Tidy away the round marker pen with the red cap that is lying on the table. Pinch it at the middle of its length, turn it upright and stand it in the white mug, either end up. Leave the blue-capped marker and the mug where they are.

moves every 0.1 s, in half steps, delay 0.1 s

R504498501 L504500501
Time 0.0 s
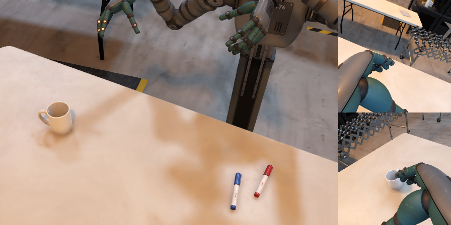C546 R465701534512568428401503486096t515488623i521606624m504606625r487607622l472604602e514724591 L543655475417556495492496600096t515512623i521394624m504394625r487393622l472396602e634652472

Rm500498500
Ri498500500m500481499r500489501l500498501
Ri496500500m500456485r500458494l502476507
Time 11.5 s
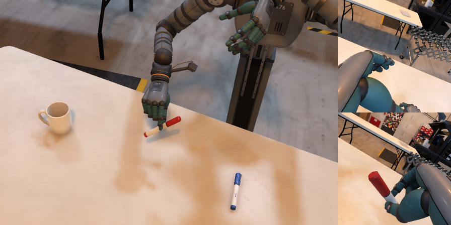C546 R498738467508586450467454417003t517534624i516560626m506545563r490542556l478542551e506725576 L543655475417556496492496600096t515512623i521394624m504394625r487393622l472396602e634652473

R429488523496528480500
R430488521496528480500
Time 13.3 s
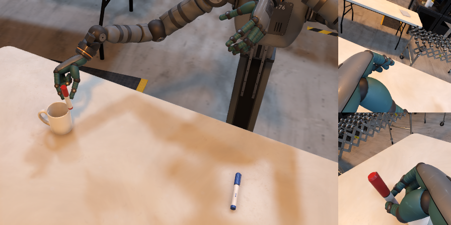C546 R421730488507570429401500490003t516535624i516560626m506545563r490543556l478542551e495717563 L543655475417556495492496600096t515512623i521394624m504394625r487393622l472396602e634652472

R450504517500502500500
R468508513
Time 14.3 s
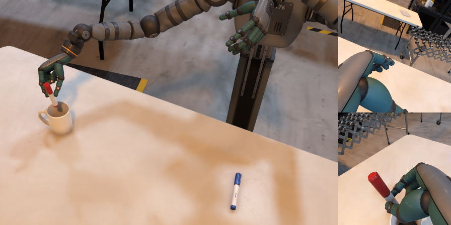C546 R412733491507570429400500490003t516535624i516560626m506545563r490543556l478542551e491712560 L543655475417556495492496600096t515512623i521394624m504394625r487393622l472396602e634652472

R505536510
R505544510
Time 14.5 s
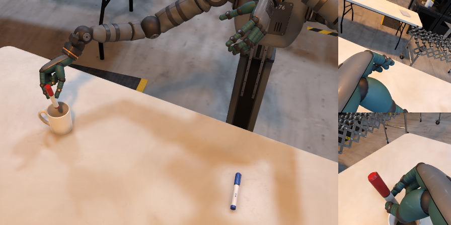C546 R413737491506571429400500491003t516535624i516560626m506545563r490543556l478542551e492714561 L543655475417556495492496600096t515512623i521394624m504394625r487393622l472396602e634652472

R505550510502500501500
R507552511
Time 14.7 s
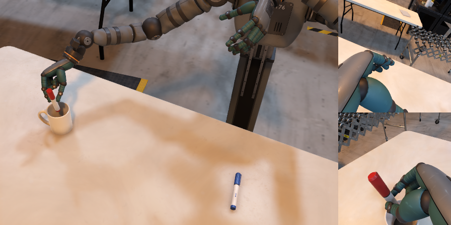C546 R413743492506571430400500491003t516535624i516560626m506545563r490543556l478542551e493715560 L543655475417556495492496600096t515512623i521394624m504394625r487393622l472396602e634652472

R506548508502502501500
R506540508
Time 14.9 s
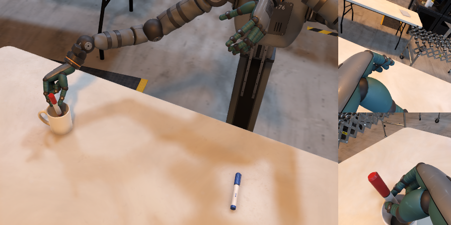C546 R413748493506571430400500492003t516535624i516560626m506545563r490543556l478542551e495717560 L543655475417556496492496600096t515512623i521394624m504394625r487393622l472396602e634652472

R504528506
R504522506
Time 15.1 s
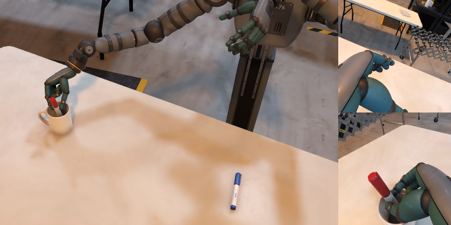C546 R413752494505572430400500492003t516535624i516560626m506545563r490543556l478542551e495717560 L543655475417556496492496600096t515512623i521394624m504394625r487393622l472396602e634652472

R503514503
R503508503
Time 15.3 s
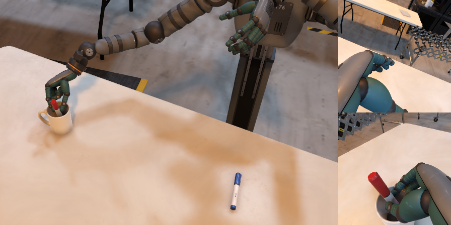C546 R413754494505572430400500492003t516535624i516560626m506545563r490543556l478542551e495718559 L543655475417556495492496600096t515512623i521394624m504394625r487393622l472396602e634652472

R503504503
hold
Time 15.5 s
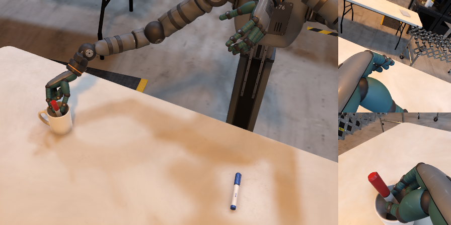C546 R413755494505572430400500492003t516535624i516560626m506545563r490543556l478542551e495718559 L543655475417556495492496600096t515512623i521394624m504394625r487393622l472396602e634652472

hold
R504496501
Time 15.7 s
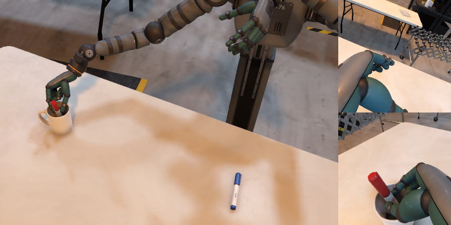C546 R413755494505572430400500492003t516535624i516560626m506545563r490543556l478542551e496718559 L543655475417556495492496600096t515512623i521394624m504394625r487393622l472396602e634652472

hold
Rt501510497i502488496
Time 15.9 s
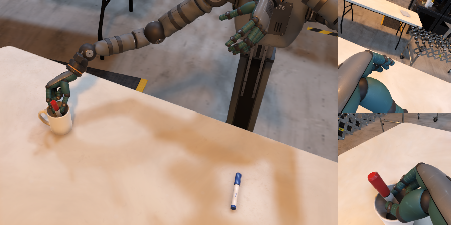C546 R413755494505572430400500492003t516535624i516560626m506545563r490543556l478542551e496718559 L543655475417556495492496600096t515512623i521394624m504394625r487393622l472396602e634652472

Rt500501500i500499500
Rt500499500i500501500
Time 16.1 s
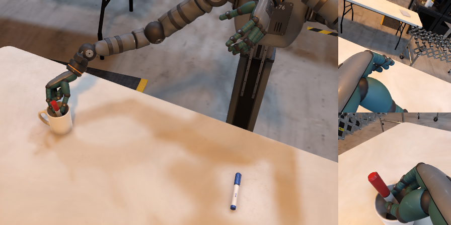C546 R413755494505572430400500492004t516533624i516560626m506545563r490543556l478542551e496718559 L543655475417556495492496600096t515512623i521394624m504394625r487393622l472396602e634652472

Rt500499500i500502500
Rt500498499i500502499
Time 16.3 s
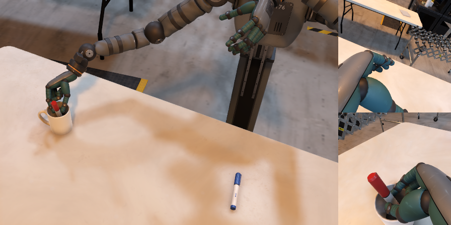C546 R413755494505572430400500492006t516532625i516562626m506545563r490543556l478542551e496718559 L543655475417556495492496600096t515512623i521394624m504394625r487393622l472396602e634652472

Rt500498500i499502500
Rt500494500i499505500m500499504r500498503l500499503
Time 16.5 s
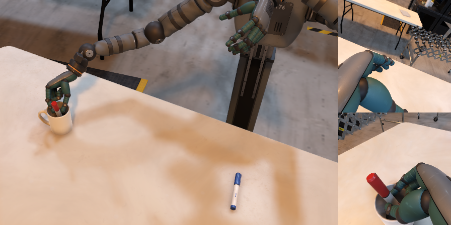C546 R413755494505572430400500492007t516531624i516563625m506545563r490543556l478542551e496718559 L543655475417556495492496600096t515512623i521394624m504394625r487393622l472396602e634652472

Rr501497504
Rm500499508r500498506l501498506
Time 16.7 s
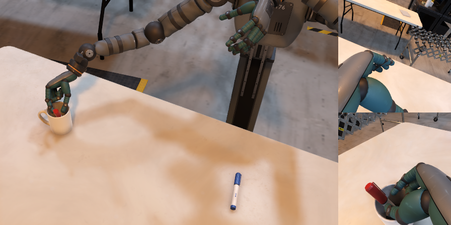C546 R413755494505572430400500492012t516528624i515566626m506544566r490541558l478541553e496718559 L543655475417556495492496600096t515512623i521394624m504394625r487393622l472396602e634652472

Rl500499504
Rl500500503
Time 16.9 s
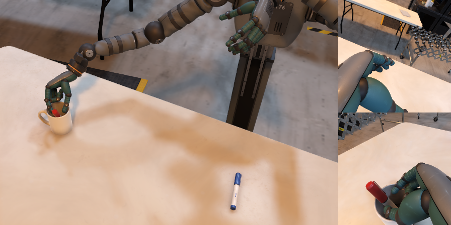C546 R413755494505572430400500492014t515526624i515568626m506543570r490540562l478540556e496718559 L543655475417556495492496600096t515512623i521394624m504394625r487393622l472396602e634652472

Rm500500502r500500502l500500502
R505490504m500500502r500500502
